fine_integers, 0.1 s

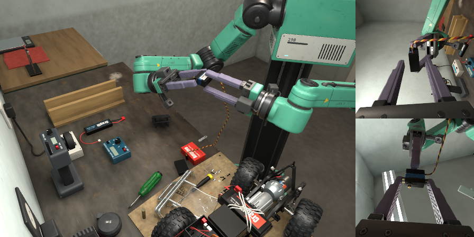R 352 -352 312, 39 81 43, -92 39 8, 51. L 369 -318 314, -39 -92 6, -11 -2 -99, 42. Camera 997 -299 699, -76 -12 -64, -18 98 2
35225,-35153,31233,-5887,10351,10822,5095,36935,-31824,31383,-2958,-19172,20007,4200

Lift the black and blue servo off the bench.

35203,-35202,31241,-5880,10343,10824,4102,36865,-31909,31367,-2986,-19104,20085,200
